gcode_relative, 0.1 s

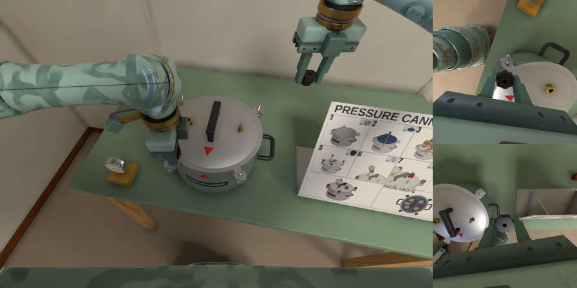R 521 -214 318, -2 -1 -100, 2 -100 1, 34. L 381 101 208, 0 0 -100, 100 0 0, 34. Base. Head 0 56. Camera 131 0 619, 56 0 -83, 0 -100 0

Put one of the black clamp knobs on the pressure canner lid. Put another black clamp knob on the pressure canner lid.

T1 G91 G1 X9.0 Y17.3 Z-11.4 A0.2 B0.0 C5.2 S24.0
T2 G91 G1 X0.0 Y0.0 Z0.0 A0.0 B0.0 C0.0 S0.0
